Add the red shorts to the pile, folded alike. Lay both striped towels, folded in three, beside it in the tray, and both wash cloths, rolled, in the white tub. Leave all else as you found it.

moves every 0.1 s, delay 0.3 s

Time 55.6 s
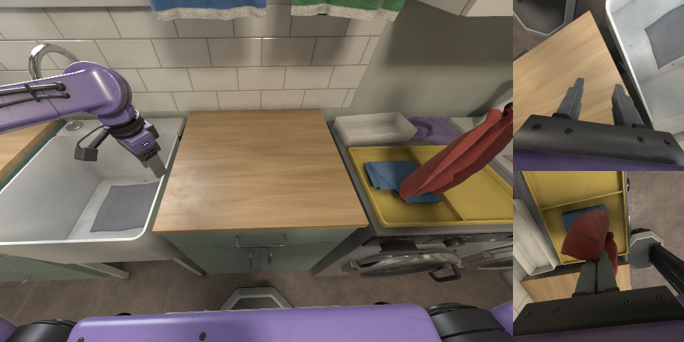C552 R635559334500600500503500400007e623539259 L432593327500600500420500560045e383529259 E498552

hold
hold
hold
hold
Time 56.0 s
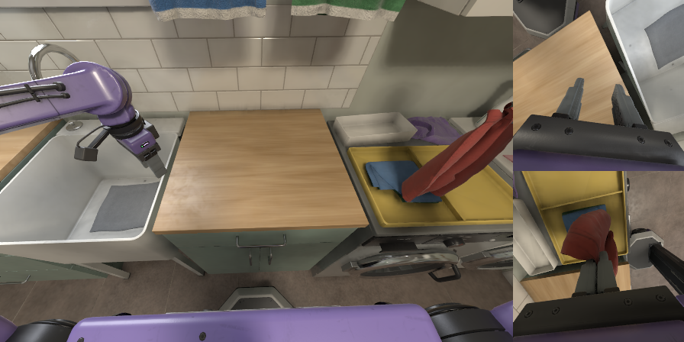C552 R635559334500600500503500400007e623538259 L432593327500600500420500560045e383529259 E498552

hold
hold
hold
hold
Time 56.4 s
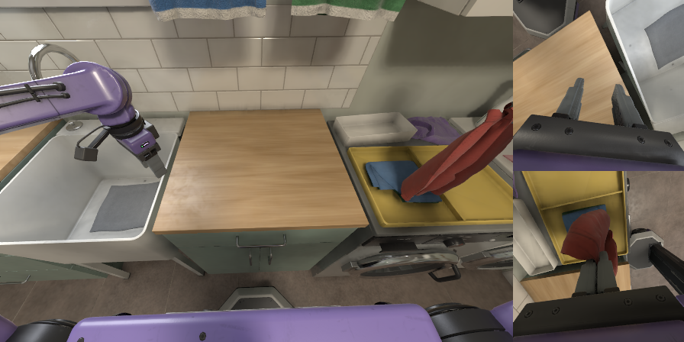C552 R635559334500600500503500400007e623538259 L432593327500600500420500560045e383529259 E498552

hold
hold
hold
hold
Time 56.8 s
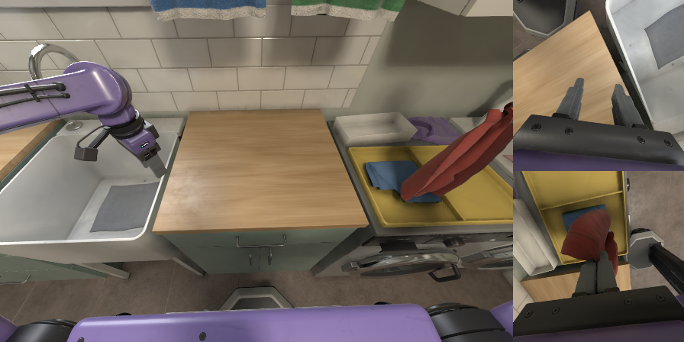C552 R635559334500600500503500400007e623538259 L432593327500600500420500560045e383529259 E498552

hold
hold
hold
hold
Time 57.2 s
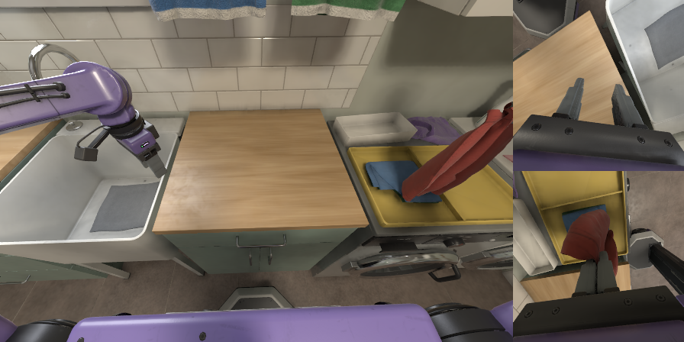C552 R635559334500600500503500400007e623538259 L432593327500600500420500560045e383529259 E498552

hold
hold
hold
hold
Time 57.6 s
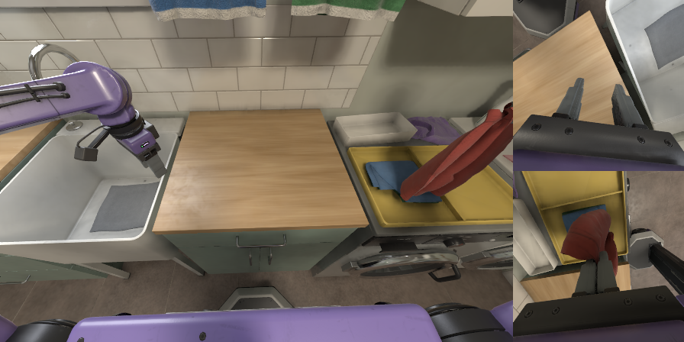C552 R635559334500600500503500400007e623538259 L432593327500600500420500560045e383529259 E498552

hold
hold
hold
hold
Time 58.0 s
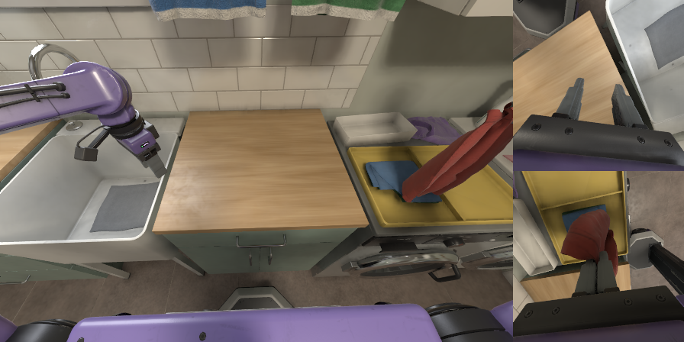C552 R635559334500600500503500400007e623538259 L432593327500600500420500560045e383529259 E498552

hold
E493498
E471492
E438483
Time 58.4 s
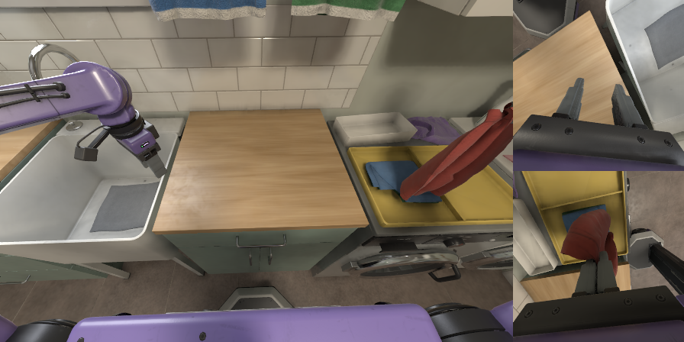C552 R635559334500600500503500400007e622538259 L432593327500600500420500560045e383529259 E498552

E407474
E388469
E390470
E412476
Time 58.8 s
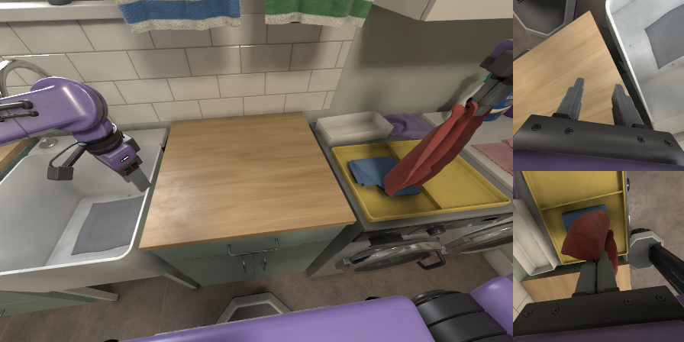C549 R613560358500600500523500403007e615540281 L414594311500600500410500543045e380530235 E487549

E446485
hold
hold
hold
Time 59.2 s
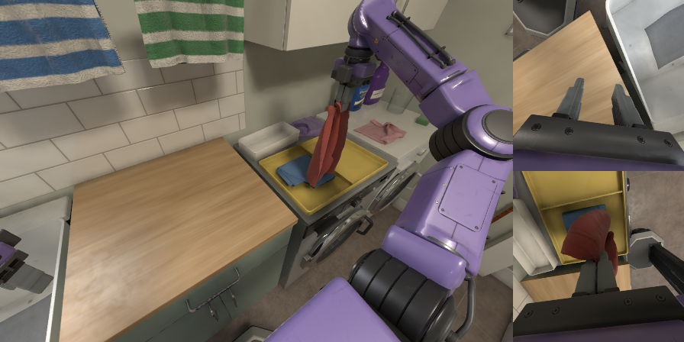C543 R554562390500600500559500419007e586542321 L390597270500600500400500504045e388533186 E464543

hold
hold
hold
hold
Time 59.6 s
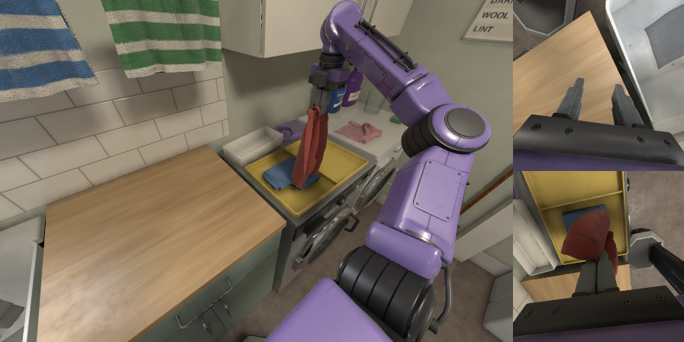C542 R549562392500600500561500421007e583542324 L389597266500600500400500501045e389533182 E462542

R498504500500501500500
R495510500500503500500
R492518501500506500500
R490523502500508500500
R489524504500508500500
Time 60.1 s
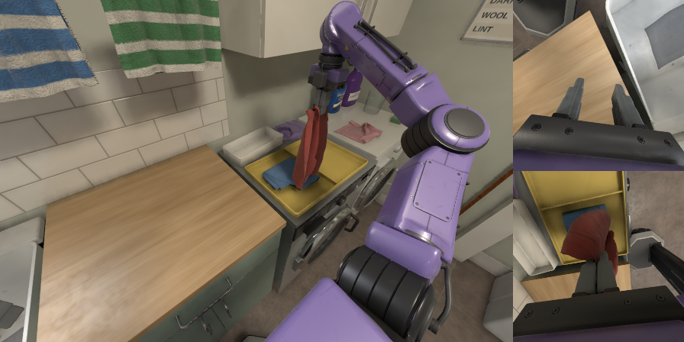C542 R548564392500600500560500420007e583543324 L389597266500600500400500501045e389533182 E462542

R489523507500507500500
R489521511
R489520515500501500500
R489518519500498501500
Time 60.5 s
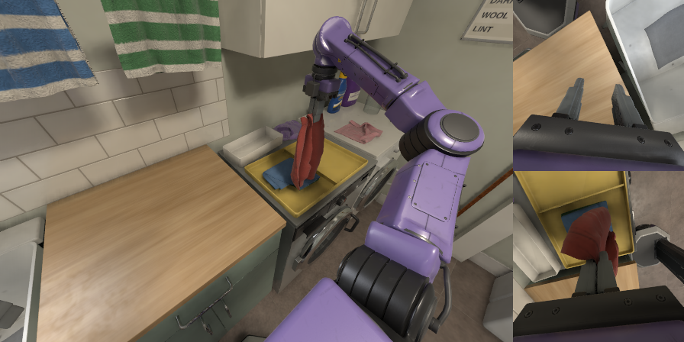C542 R545572393500600500553500415007e584545325 L389597266500600500400500501045e389533182 E462542

R489517521500497501500
R489516523501497501500
R488516523501497500500
R488517522501497500500
